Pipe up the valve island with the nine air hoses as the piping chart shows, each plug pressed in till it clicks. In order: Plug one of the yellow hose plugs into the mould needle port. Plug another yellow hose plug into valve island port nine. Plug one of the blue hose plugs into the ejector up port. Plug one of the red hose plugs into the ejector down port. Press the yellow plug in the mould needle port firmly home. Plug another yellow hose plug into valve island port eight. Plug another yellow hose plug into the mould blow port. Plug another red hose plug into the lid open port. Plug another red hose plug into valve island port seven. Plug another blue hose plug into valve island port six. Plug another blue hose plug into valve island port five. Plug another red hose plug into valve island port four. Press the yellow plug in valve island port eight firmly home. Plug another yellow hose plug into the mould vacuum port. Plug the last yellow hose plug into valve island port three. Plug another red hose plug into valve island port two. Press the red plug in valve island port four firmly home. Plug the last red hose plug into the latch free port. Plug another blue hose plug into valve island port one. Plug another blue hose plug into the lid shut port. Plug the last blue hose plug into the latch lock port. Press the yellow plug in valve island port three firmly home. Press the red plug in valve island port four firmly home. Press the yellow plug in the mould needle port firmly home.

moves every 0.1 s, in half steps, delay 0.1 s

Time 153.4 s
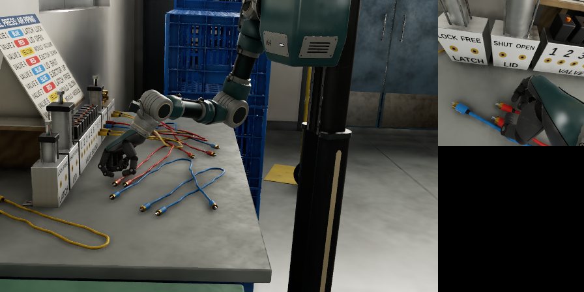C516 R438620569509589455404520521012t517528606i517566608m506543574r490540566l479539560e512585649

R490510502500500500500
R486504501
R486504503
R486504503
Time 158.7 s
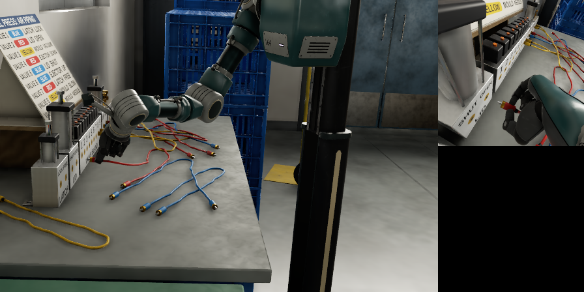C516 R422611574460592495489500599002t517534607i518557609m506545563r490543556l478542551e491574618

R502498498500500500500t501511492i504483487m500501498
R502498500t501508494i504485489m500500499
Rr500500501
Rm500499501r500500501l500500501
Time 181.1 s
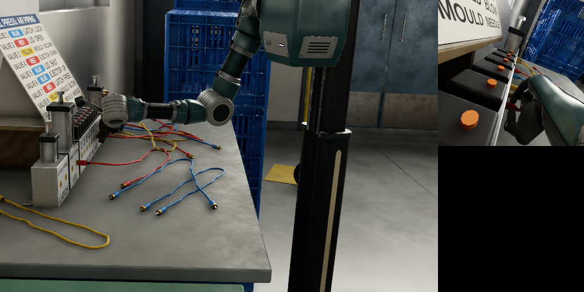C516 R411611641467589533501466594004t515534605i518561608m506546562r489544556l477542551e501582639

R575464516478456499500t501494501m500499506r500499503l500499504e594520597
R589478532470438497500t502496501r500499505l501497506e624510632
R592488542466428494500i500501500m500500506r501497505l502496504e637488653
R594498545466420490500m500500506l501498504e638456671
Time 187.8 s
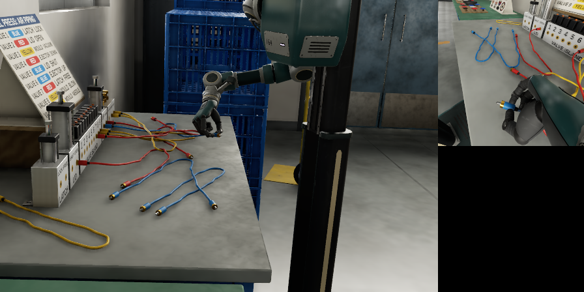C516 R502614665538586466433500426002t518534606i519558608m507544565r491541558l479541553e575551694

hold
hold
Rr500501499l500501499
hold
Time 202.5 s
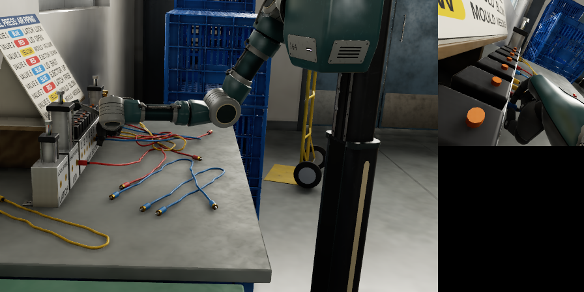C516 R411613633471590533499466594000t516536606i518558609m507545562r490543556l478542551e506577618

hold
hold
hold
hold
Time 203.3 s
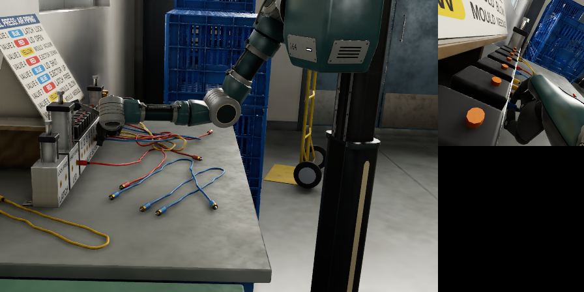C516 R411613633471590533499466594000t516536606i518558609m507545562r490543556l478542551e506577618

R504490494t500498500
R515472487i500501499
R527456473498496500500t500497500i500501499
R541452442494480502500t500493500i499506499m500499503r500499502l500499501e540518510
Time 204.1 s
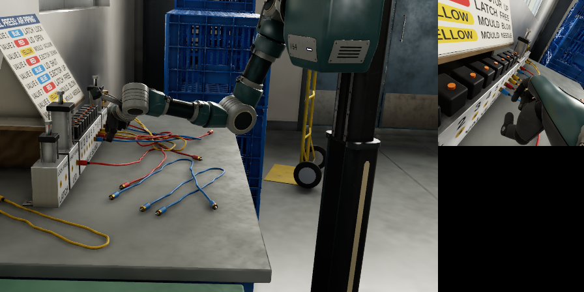C516 R422603612463591516473473592012t517528607i517567608m507543570r490541560l478540554e517582620

R548506374480436499500r500501504e538508538
R548508370480434497500m500501502r500501504e537508522
R548510370480434495500e527504517
R546514372482436493500r500499501e515502513
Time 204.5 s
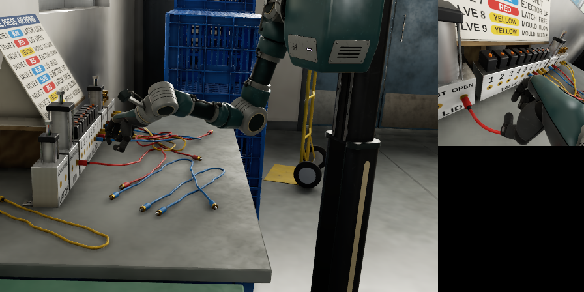C516 R431604586464592487435485574013t517527607i517567608m507544573r490542564l478539559e526584626

R544516376482438491500r500499501e504500508
R542518384484444489500e494498504
R535520400486450489500r500499501
R525528427492464494500
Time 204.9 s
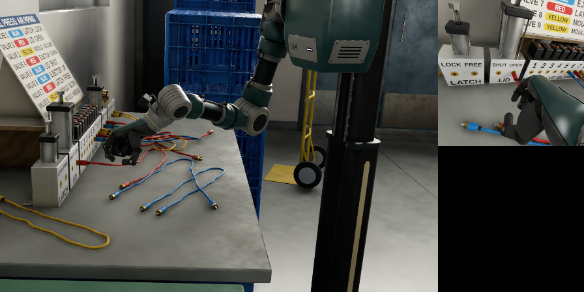C516 R439607563477592467412495547013t517527607i517567608m507544574r490541565l478539559e527585627

R516534455494478496500
R509526480496490498500
hold
hold
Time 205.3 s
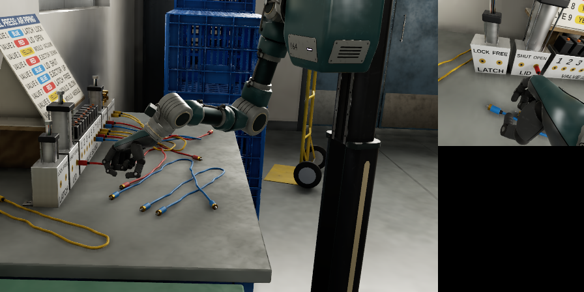C516 R443613552488590459405500530013t517527607i517567608m507544574r490540566l478539559e527585627

R500500500
hold
R498506492
R495520480502502500500e487498485
R493532470502504500500e475496485
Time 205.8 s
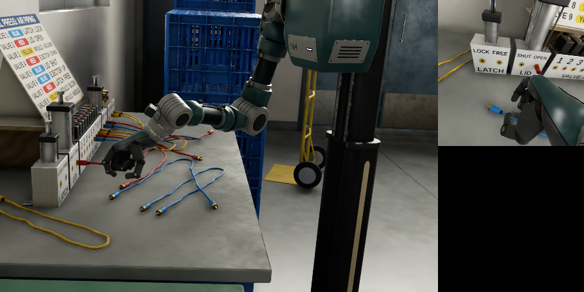C516 R443614552488590459405501530013t517527607i517567608m507544574r490540566l478539559e527584627

R494540468e475496485
R495540476500504502500e487498485
R499536486e490498492
R500524494e490496500
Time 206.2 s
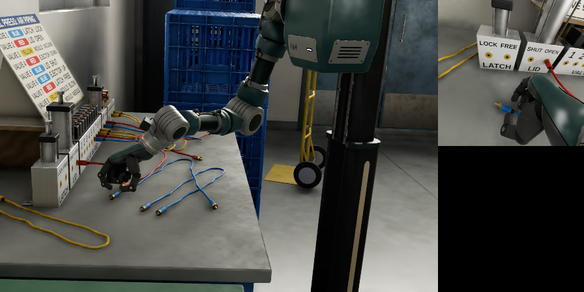C516 R441621547487591460405500532013t517527607i517567608m507544574r490540566l478539559e523584623

R500512498
Rl501500501
hold
hold
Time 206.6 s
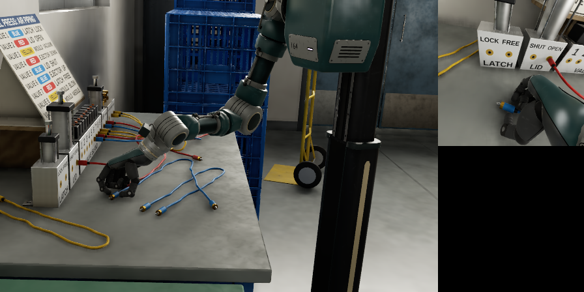C516 R440623546485591461406499533013t517527607i517567608m507544574r490540566l479539559e521583623

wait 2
Rt500503500i500497500
R504506498t500505500i500495500
Ri500495500
Ri501495500
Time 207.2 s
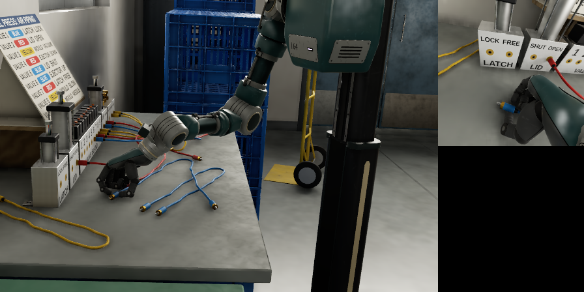C516 R440623546486591462406499533010t517529607i518564608m507544574r490540566l479539559e521583623

Rt500502500i501495500
Ri501495500
Rt500502500i500495500
R506504500t500500499i500498499
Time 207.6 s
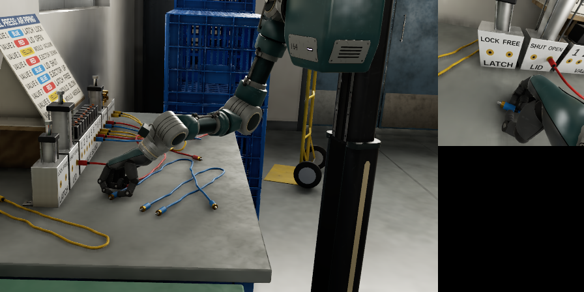C516 R440623546486591461406499533004t517533607i519558608m507544574r490540566l479539559e521583623

R506498500t501504497i501496497m500500498r500500498l500501499
R506486500t501508495i502493495m500500497r500500497l500500497
R506462504492500502500t501509495i501492495m500500497
R504438506488500503500t501506498i501493497m500500497r500500497l500500497
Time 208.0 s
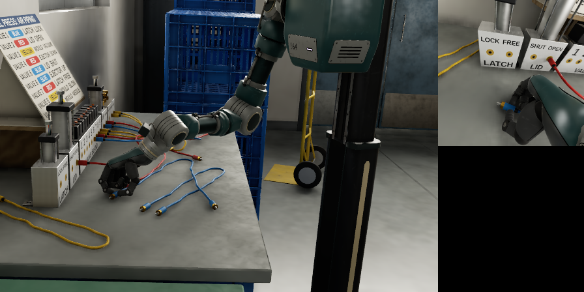C516 R441623546486591461406500533002t518533606i519557608m507544572r490540564l479539558e521583623

R504430508486500505500t500503499i500495498m500500497r500500497l501501498e499498526
R504436506486500505500i501495498m500500497l501501498
R504460504t500504498m500500497r500500497l500501498
Rm500500497l500500498
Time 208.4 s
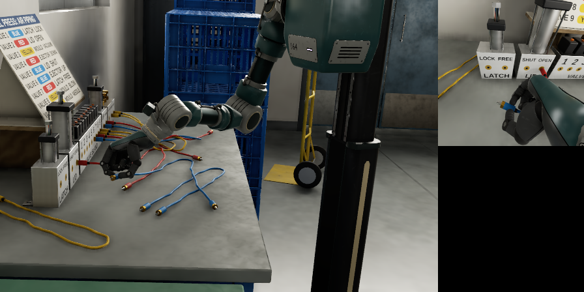C516 R441610547483587453406500533002t518534606i518557608m507544569r490540561l479540555e522583628

hold
Rm500500497r500501498l500501498
hold
hold
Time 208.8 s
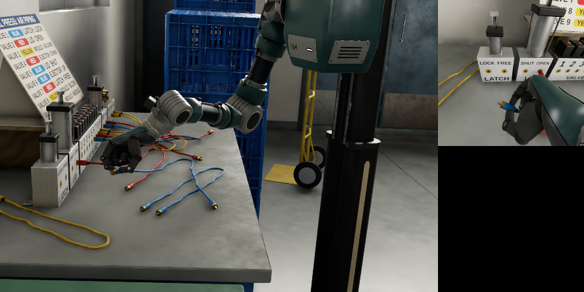C516 R441608547483586452406500533002t518534606i519557608m507544565r490540559l479540553e522583628

Rm500501499r499501499l500501499
hold
hold
Rr500501499
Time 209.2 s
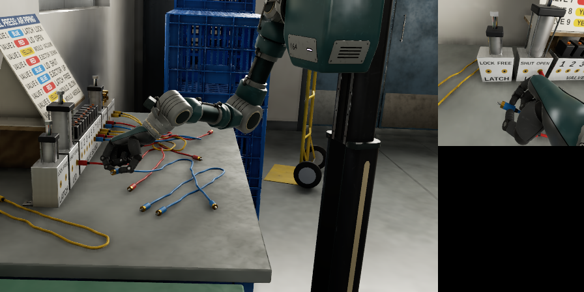C516 R441608547483586452406500533002t518534606i519557608m507545563r490541557l478542551e522583628

hold
R502498500i501494497r500502499
R502488510502504502500t501508496i502491494m500500501r500501500l500499501
R501476526504512504500t501512494i503487492
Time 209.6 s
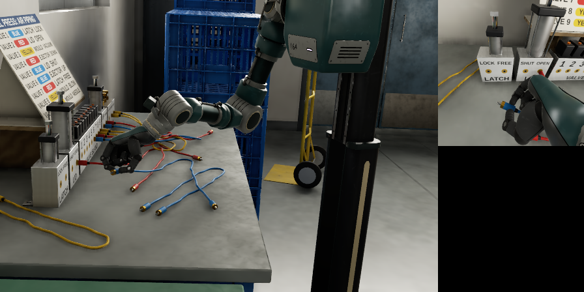C516 R441608547483586452406500533002t518534606i519557608m507545563r490542556l478542551e522583628

R498474552506524506500t501513493i503486491m499500500
R494484580510538506500t501514493i503485491m500500499l500501499
R491494602512548509500r500500499e527504513
R491496612514552509500t502517490i504483488e523502513
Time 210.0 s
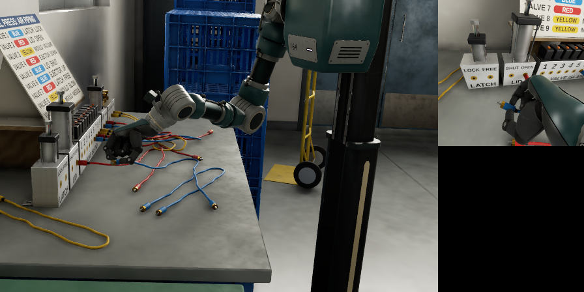C516 R440604557473587458412495547002t518534606i518557608m506545564r490543557l478541552e525584629

R489498616516554509500t502520488i504480486e518502509
R489500616518554507500t503523485i505478483e514502501
R489502614518556505500t503525483i506476481e506502496
R491502614518556503500t504528480i507474477e498500492
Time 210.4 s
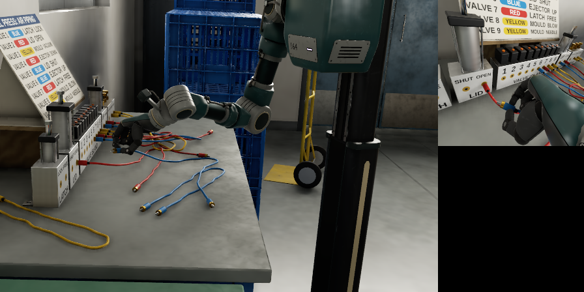C516 R437604578459588476431487571002t518534607i518557609m507545563r490543556l478542551e529584632

R491504614520556501500e490500492
R489504616520556499500e482498489
R483508611518556497500e471496489
R477510605516554497500
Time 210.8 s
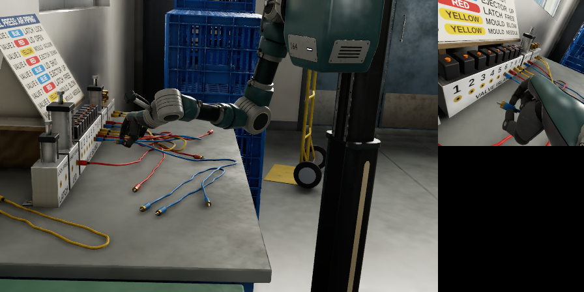C516 R434605605454588508466474590002t518534607i518557609m507545563r490543556l478542551e528584630

R462518584514544497500
R449524554510528498500
R445526525504514498500
R450522506502506500500
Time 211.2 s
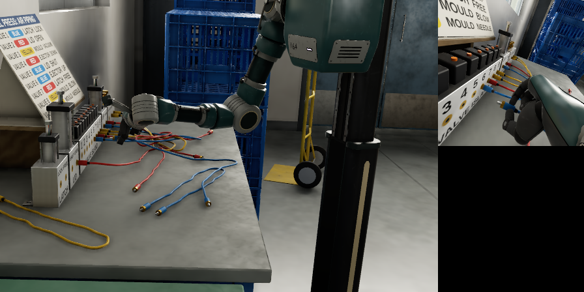C516 R427608623461588529493466594002t518534607i518557609m507545563r490543556l478542551e520583627

R468512498
R488504497
Rt503525482i506476479m500500499
R502498500t502521486i505479483r500501499
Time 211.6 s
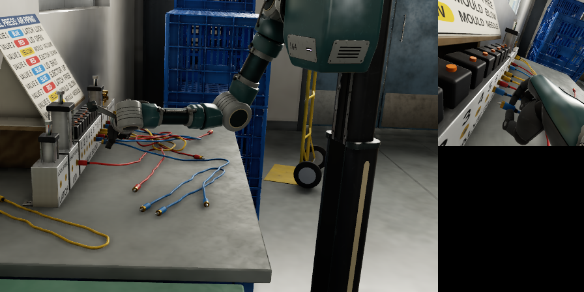C516 R420612624462587531496465594002t518534607i518557609m507545563r490543556l478542551e514581623

Rt501517490i504482487m500501498r500501498l500501499
R498500500t500513493i503485490r500501499l500500499
R490502502500498498500
R482502501500498496500m500500501l501499501
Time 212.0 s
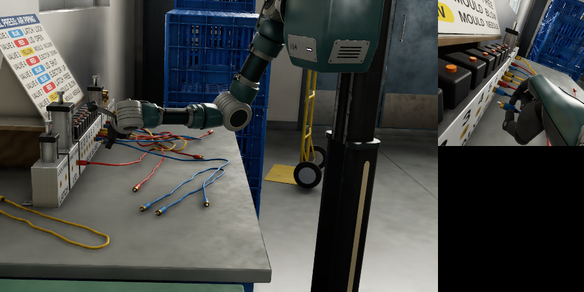C516 R420612624462587530496466594002t518534607i519557609m507546561r490544555l477543550e514581623

R478502501
R480500499498500498500
R484500499
R488498497
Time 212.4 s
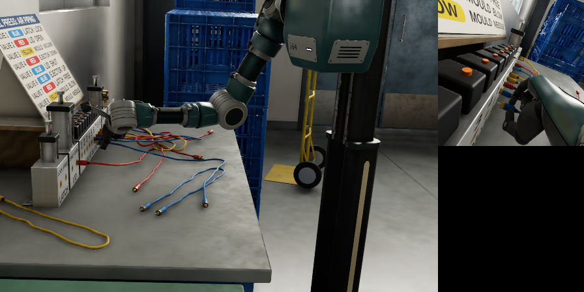C516 R415613625464588530494466594002t517534607i519556609m507546562r490544555l478542551e510579622

R490498498
R492498496t502515492i503484488r500499501
R492498496t503518489i504481485m500499501
Rt503521487i504479483
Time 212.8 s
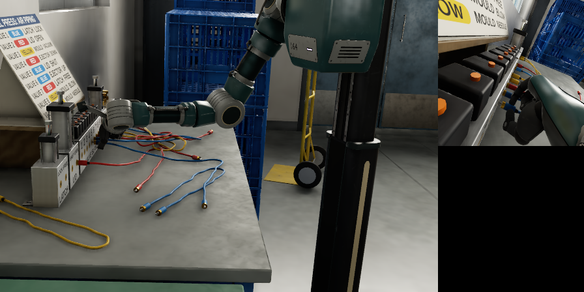C516 R413613625464588530495466594002t517534607i519556609m507546562r490544555l478542551e508578621

R496496496t504524485i506477481
Rt504526482i506475478
Rt505527481i507474476
hold
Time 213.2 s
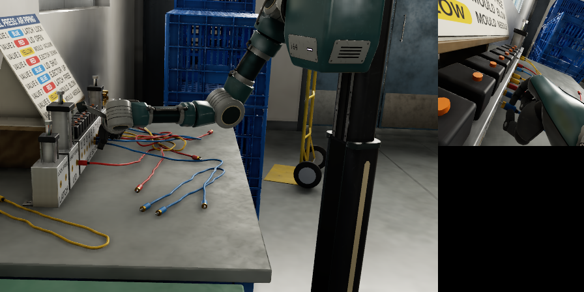C516 R413613625464588530494466594002t517534607i518556609m507545563r490543556l478542551e508578621

hold
R490494496
R486492493
R480492491
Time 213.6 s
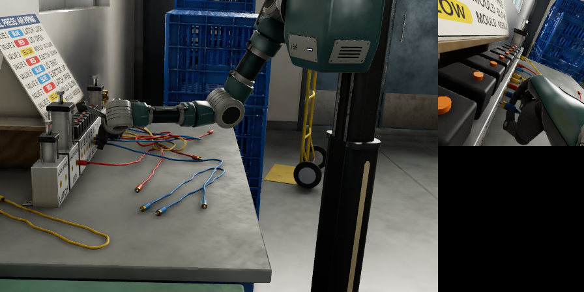C516 R413613625464589530494466594001t517535607i518557609m507545563r490543556l478542551e508578621

R478492491
R476494491t506526481i507474478
R478496491
hold
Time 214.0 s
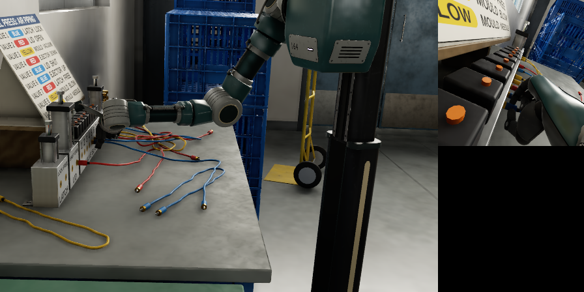C516 R411612625465589530495466594000t515536606i518557609m507545563r490543556l478542551e506577620

hold
R492494496
R500494498
R502496498
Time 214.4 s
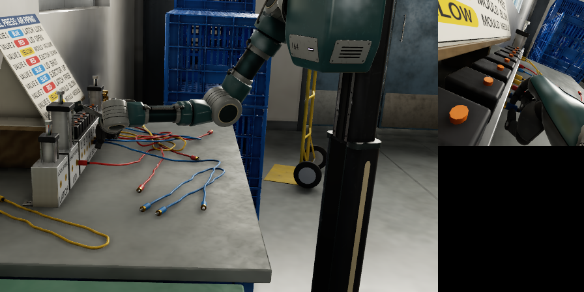C516 R411612624464588530495466594000t515536606i518558609m507545563r490543556l478542551e506577620

hold
hold
hold
hold
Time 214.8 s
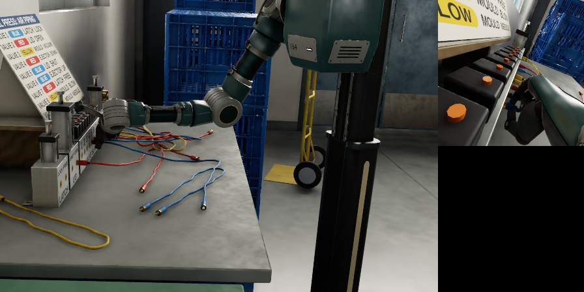C516 R411612624464588530495466594000t515536606i518558609m507545563r490543556l478542551e506577620

hold
hold
hold
Rt506525483i507474479
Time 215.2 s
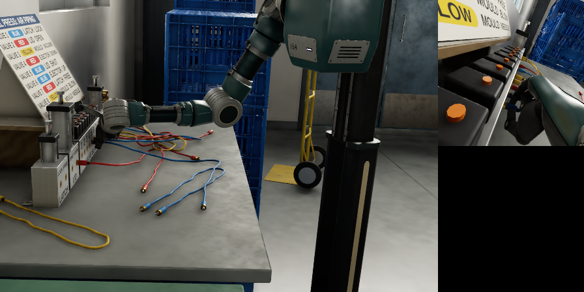C516 R411612624464588530495466594000t515536606i518557609m507545563r490543556l478542551e506577620

R500494496t503513492i503486491
Rt500499500i500499500
R502494496i500501500
R504490494t500498500i500502500
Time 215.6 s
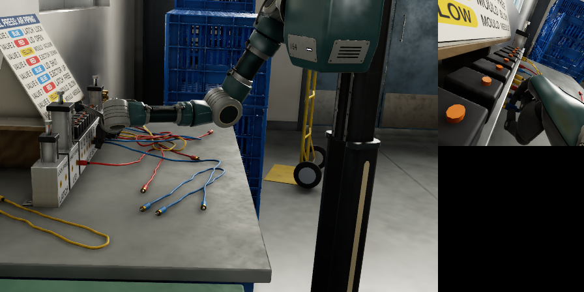C516 R411612624464588530495466594001t515535606i518558609m507545563r490543556l478542551e506577620

R514476491t500498500i500502500e504500510
R530458491500502500500t500496500i500503500
R557454515498516500500t501493502i499508499m500499505r500498503l500499501
R580464542494532502500t501495500i499506498m500500506r500498506l501498505
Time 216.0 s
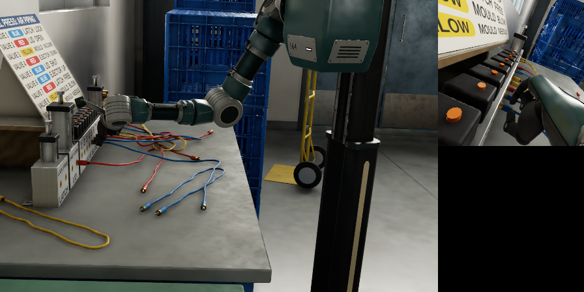C516 R414608623464588530494466594005t515533606i518560609m507545563r490543556l478542551e508578622

R591482568492546504500m500500506r500500505l500499504e548522496
R594496583490552504500t501500499m500500506r500499503l500499503
R596506591490556504500t501500500m500499505r500500502l501498503
R596506593492556506500l501498503
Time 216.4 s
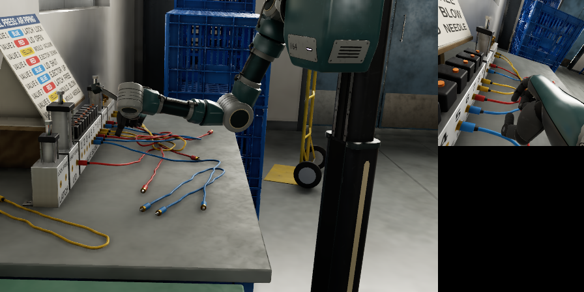C516 R430603634470590533520472594013t516528606i517566608m507544570r490542561l478540555e517582622

R594508593492558506500r500500502e541514490
R594508591494558508500m499500501r500500502e539514470
R594508591494558508500l500501501e534510464
R596508591496556508500r500500502e525506471
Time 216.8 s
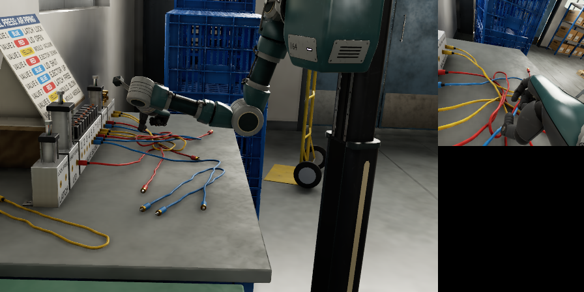C516 R446604651479591536551479583012t517528606i517566608m507543573r490541563l479538558e525585621

R594508593496556510500l500501501e517504479
R594508593496556510500l500500501e509502486
R594508593498558510500r500499501e500500496
R594508593500558510500e490498500
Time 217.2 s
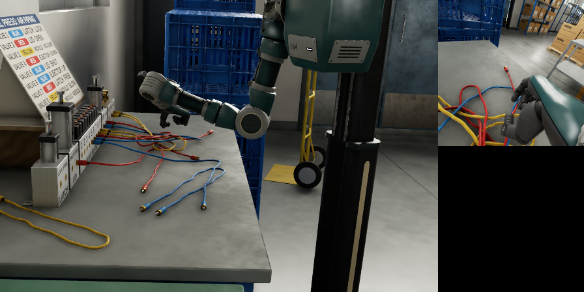C516 R467606671488591539583488555012t517528606i517566608m506543574r490541565l479539559e530586616

R592508590499556512500e473494485
R588508586499554512500e449488472
R580510576502550510500e435482473
R569514565502544506500e431478485
